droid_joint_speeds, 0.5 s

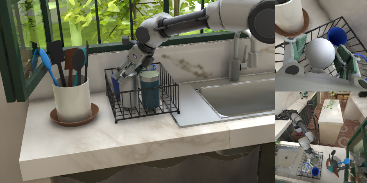R joints -46 36 71 -1 36 2, 874 446 136, 44 43 -79, 70 -71 0, 83. Camera -368 633 609, 90 -16 -40, -20 -98 -5

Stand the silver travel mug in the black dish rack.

[-0.02, -0.35, 0.15, -0.01, 0.19, 0.02, 0.00]
